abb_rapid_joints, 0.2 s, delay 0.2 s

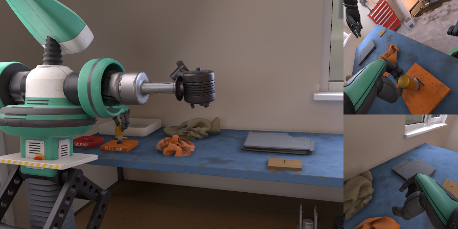R joints 71 91 -59 125 49 -69 115, 521 -385 208, 50 28 -82, 49 -87 0, 26, tips 15 18 124, 15 75 125, 6 43 74, -10 40 66, -21 39 60. L joints 98 34 -98 90 123 -57 -59, 478 0 97, 1 -3 -100, 23 97 -3, 11, tips 5 -36 120, 25 -67 126, 7 -58 124, -10 -43 56, -22 -41 51. Torso joints 237. Base. Camera -859 -789 429, 92 36 -18, 36 -93 -4
T_ROB_R: MoveAbsJ [71.1,90.8,-58.9,125.2,49.3,-68.9,114.8], vmax, fine, tool0;
T_ROB_R: g_MoveTo 26.2;
T_ROB_R: Set_thumb [15.1,18.1,124.5];
T_ROB_R: Set_index [14.8,75.4,125.5];
T_ROB_R: Set_middle [6.0,43.3,74.3];
T_ROB_R: Set_ring [-9.7,39.9,65.9];
T_ROB_R: Set_little [-21.0,38.8,59.8];
T_ROB_L: MoveAbsJ [98.4,33.9,-98.3,90.1,122.8,-57.4,-59.3], vmax, fine, tool0;
T_ROB_L: g_MoveTo 11.0;
T_ROB_L: Set_thumb [4.9,-36.3,120.3];
T_ROB_L: Set_index [25.1,-66.9,125.6];
T_ROB_L: Set_middle [6.8,-57.8,123.8];
T_ROB_L: Set_ring [-10.3,-43.1,55.7];
T_ROB_L: Set_little [-21.9,-41.4,50.9];
Set_torso [236.7];
Set_base [0.0,0.0,0.0];

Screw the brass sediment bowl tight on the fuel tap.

T_ROB_R: MoveAbsJ [71.2,90.9,-58.8,125.4,49.3,-69.1,114.9], vmax, fine, tool0;
T_ROB_R: g_MoveTo 26.0;
T_ROB_R: Set_thumb [15.1,18.2,124.5];
T_ROB_R: Set_index [14.7,75.0,125.4];
T_ROB_R: Set_middle [6.0,43.4,74.6];
T_ROB_R: Set_ring [-9.7,39.9,66.1];
T_ROB_R: Set_little [-20.7,38.7,59.7];
T_ROB_L: MoveAbsJ [98.7,34.5,-98.6,90.8,122.5,-57.7,-59.1], vmax, fine, tool0;
T_ROB_L: g_MoveTo 34.8;
T_ROB_L: Set_thumb [11.2,-18.2,124.5];
T_ROB_L: Set_index [24.6,-76.5,125.6];
T_ROB_L: Set_middle [6.6,-76.0,125.7];
T_ROB_L: Set_ring [-10.3,-40.8,64.1];
T_ROB_L: Set_little [-20.9,-39.4,56.9];
Set_base [-0.2,0.2,0.0];
